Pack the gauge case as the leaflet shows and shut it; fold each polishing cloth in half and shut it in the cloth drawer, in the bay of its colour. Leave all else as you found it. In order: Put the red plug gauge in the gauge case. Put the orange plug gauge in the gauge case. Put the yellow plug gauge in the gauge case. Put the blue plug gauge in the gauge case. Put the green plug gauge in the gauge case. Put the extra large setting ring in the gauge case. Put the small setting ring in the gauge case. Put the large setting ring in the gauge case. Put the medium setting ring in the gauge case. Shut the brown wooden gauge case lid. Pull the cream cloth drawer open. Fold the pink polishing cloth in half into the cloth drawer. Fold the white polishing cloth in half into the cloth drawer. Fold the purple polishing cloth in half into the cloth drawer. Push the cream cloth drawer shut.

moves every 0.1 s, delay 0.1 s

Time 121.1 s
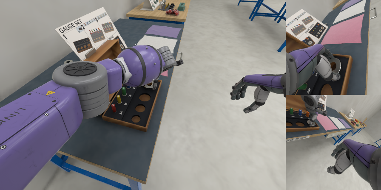C546 R582583317500600500482500598041t515519625i521575625m504574626r488575622e628535229 L510610372500600499546500411056t516487624i520417625m503415625r488422622e472547294 E500546

L501502500
L500503500
L500499500500500500500
hold
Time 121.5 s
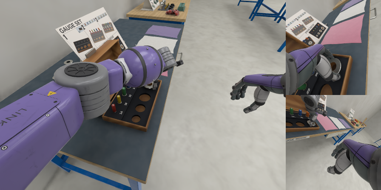C546 R582583317500600500482500598041t515519625i521575625m504574626r488575622e628535230 L510610372500600500546500411056t516488624i520417625m503416625r488422622e472547294 E500546

hold
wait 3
L500500499t501471494i499517498m501509499r501502500
Lt500489499i500507500m501504500r500501500
Lt500501500i500499500m500499500r500499500
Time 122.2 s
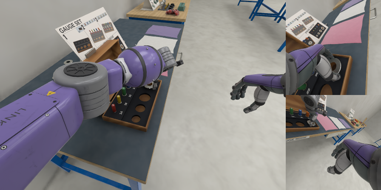C546 R582583317500600500482500598041t515519625i521575625m504574626r488575622e628535229 L510610372500600500546500411056t516488624i520417625m503416625r488422622e472547294 E500546

Lt500501500m500499500r500499500
Lt500501500i500498500m500498500r500498500
Lt500501500i500498500m500498500r500497500
L500500500t500505500i500495500m500495500r500494500
Lt499509500i500492500m500491500r500490500
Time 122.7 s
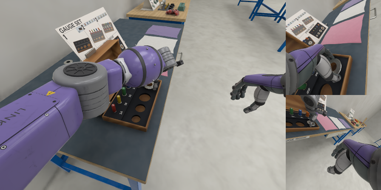C546 R582583317500600500482500598041t515519625i521575625m504574626r488575622e628535229 L510610372500600500546500411062t516491624i520415625m503414625r488420622e472547294 E500546

Lt499506500i500496500m501490500
Lt499501500i501500500m501492500
hold
hold
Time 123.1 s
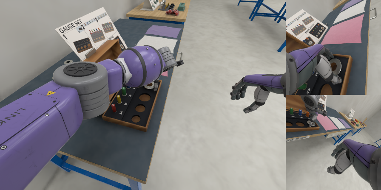C546 R582583317500600500482500598041t515519625i521575625m504574626r488575622e628535229 L510610372500600500546500411076t515498624i520409625m504404625r488410622e472547294 E500546

hold
Lm500500499
Lm500501500
Lm500503500
Lm500505500
Lm500505500r500500499
Lm500504500
Lm500503500
Lm500503500
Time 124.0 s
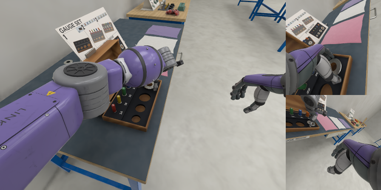C546 R582583317500600500482500598041t515519625i521575625m504574626r488575622e628535229 L510610372500600500546500411072t515496624i521410625m504409625r488410621e472547294 E500546

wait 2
L500495500
L500489500
L499478501
L499468500
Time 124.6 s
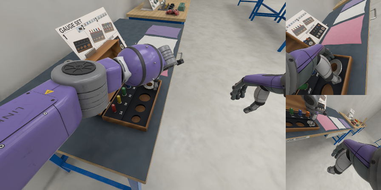C546 R582583317500600500482500598041t515519625i521575625m504574626r488575622e628535229 L510608371500600500546500411071t515496624i521410625m504411625r488410621e471546294 E500546

L496462496
L491459492499501500500
L484459488e467476506
L479461485e462476503
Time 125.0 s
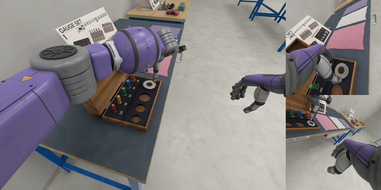C546 R582583317500600500482500598041t515519625i521575625m504574626r488575622e628535229 L508592370500600500546500411070t515496624i521410625m504411625r488410621e463539297 E500546

L477462482499501500500e462478501
L477462481
L477463482499501500500
L477463482
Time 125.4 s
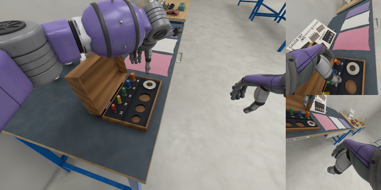C546 R582583317500600500482500598041t515519625i521575625m504574626r488575622e628535229 L499576363500600500544500410070t515496624i521410625m504411625r488410621e447529297 E500546

L477463482499501500500
L476464482e473479492
L473467484499501500500
L470472487
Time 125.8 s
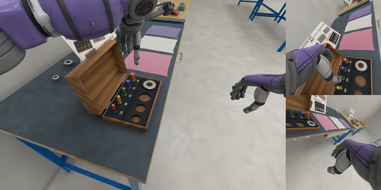C546 R582583317500600500482500598041t515519625i521575625m504574626r488575622e628535229 L489560355500600500543500410070t515496624i521410625m504411625r488410621e435521295 E500546

L465480490
L460487493
L455495495499499500500
L453499496
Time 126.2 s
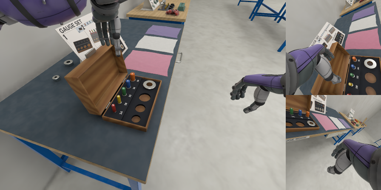C546 R582583317500600500482500598041t515519625i521575625m504574626r488575622e628535229 L474550350500600500543500410070t515496624i521410625m504411625r488410621e421518289 E500546

L452501497500499501500e466503481
L453500497500498501500e469501479
L454499497e471502478
L454499498e473503478
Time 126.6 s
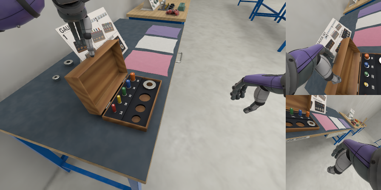C546 R582583317500600500482500598041t515519625i521575625m504574626r488575622e628535229 L454550348500600500544500410070t515496624i521410625m504411625r488410621e407519281 E500546

L454500497500499500500
L452501497
L453503497500498500500
L453506497
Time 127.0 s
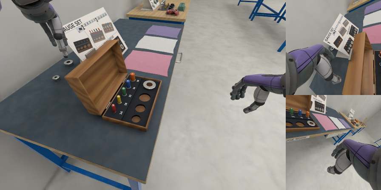C546 R582583317500600500482500598041t515519625i521575625m504574626r488575622e628535229 L434550347500600499546500411070t515496624i521410625m504411625r488410621e396522271 E500546

L454511497500499500500
L456515498500498500500e483506477
L458519499
L459521500500498500500
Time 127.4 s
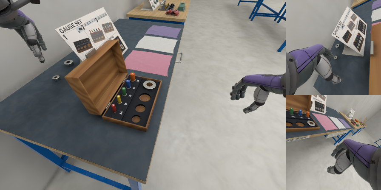C546 R582583317500600500482500598041t515519625i521575625m504574626r488575622e628535229 L414555346500600499548499412070t515496624i521410625m504411625r488410621e388525261 E500546

L461523500500498500500
L461524501
L461524501500498501500
L460525500
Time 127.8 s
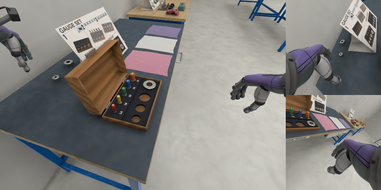C546 R582582317500600500482500598041t515519625i521575625m504574626r488575622e628535229 L397564346500600499550499413070t515496624i521410625m504411625r488410621e384529254 E500546

L459525499501498500500
L459524498501498500500
L457525499500498500500
L458526500500498500500e499503497
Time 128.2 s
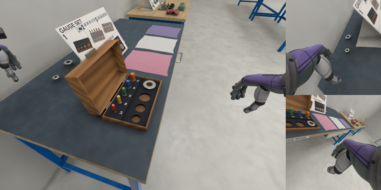C546 R582582317500600500482500598041t515519625i521575625m504574626r488575622e628535229 L379575345500600499552499415070t515496624i521410625m504411625r488410621e381532250 E500546

L460525500
L459524499501498501500
L459524499
L461523500500498500500
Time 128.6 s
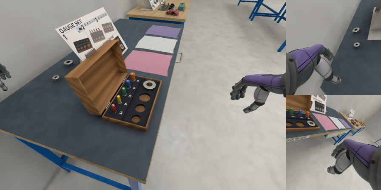C546 R582583317500600500482500598041t515519625i521575625m504574626r488575622e628535229 L361586345500600499554499416070t515496624i521410625m504411625r488410621e381534250 E500546

L471526500500498500500
L484527500
L493522500
L498516501
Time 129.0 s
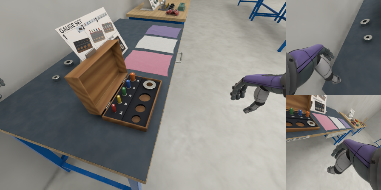C546 R582583317500600500482500598041t515519625i521575625m504574626r488575622e628535229 L348597344500600499556499417070t515496624i521410625m504411625r488410621e384538254 E500546

L501508501
hold
L500500500
hold
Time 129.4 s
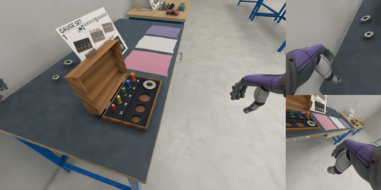C546 R582583317500600500482500598041t515519625i521575625m504574626r488575622e628535229 L348601345500600499556499417070t515496624i521410625m504411625r488410621e384540255 E500546

hold
B500504493
B499511479
B498519463
B498525450
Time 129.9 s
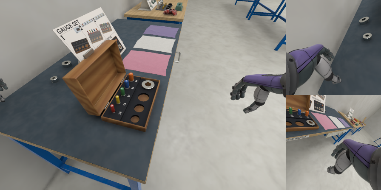C546 R582583317500600500482500598041t515519625i521575625m504574626r488575622e627535229 L348601345500600499556499417070t515496624i521410625m504411625r488410621e384540255 E500546

B499530442
B499531439
B498530440
B498527445
